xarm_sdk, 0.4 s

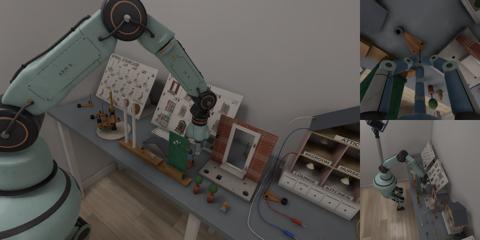R 429 -292 879, 0 -1 -100, 16 -99 1, 12, tips 0 -14 146, 12 7 147, -13 7 146. Base. Camera -152 -559 1418, 73 44 -52, 57 -82 10
arm.set_servo_cartesian([428.6, -292.5, 878.7, 179.5, 0.2, 9.1])
arm.set_gripper_position(73)
arm.move_thumb(0.0, -14.0, 146.4)
arm.move_index(12.1, 6.6, 146.7)
arm.move_middle(-12.8, 6.9, 146.4)
base.move(0.0, 0.0, 0.0)

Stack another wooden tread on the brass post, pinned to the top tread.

arm.set_servo_cartesian([428.7, -292.9, 862.2, 179.4, 0.1, 9.2])
arm.set_gripper_position(70)
arm.move_index(12.3, 6.2, 146.5)
arm.move_middle(-12.0, 6.8, 146.3)
base.move(0.0, 0.1, 0.0)
